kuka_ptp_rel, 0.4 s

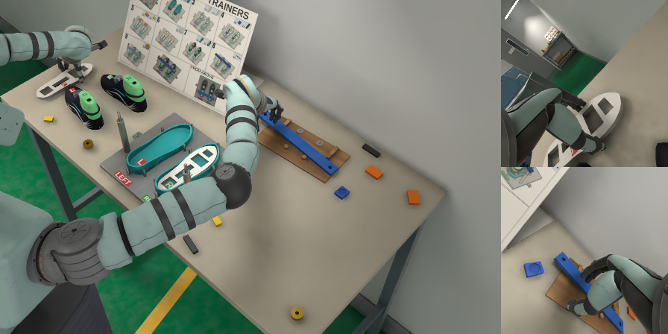R joints 95 65 -79 72 89 -74 77, 703 -343 74, 0 0 -100, 93 -36 0, 44, tips 13 11 105, 18 67 105, 3 67 105. L joints 109 40 -114 53 114 -94 139, 694 284 13, 0 0 -100, -29 -96 0, 64, tips 13 -3 105, 17 -82 106, 3 -77 106. Torso joints 166. Base. Camera -292 -764 1195, 58 27 -77, 43 -90 1

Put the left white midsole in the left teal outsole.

R: GRIP(44.2)
L: PTP_REL {A1 0.45, A2 0.18, A3 0.16, A4 -0.01, A5 0.35, A6 -0.55, A7 -0.14}
L: GRIP(45.8)
L: SET_thumb({thumb_x 0.2, thumb_y -11.4, thumb_z -0.1})
L: SET_index({index_x 0.0, index_y 9.2, index_z 2.4})
L: SET_middle({middle_x 0.0, middle_y 0.9, middle_z -0.3})
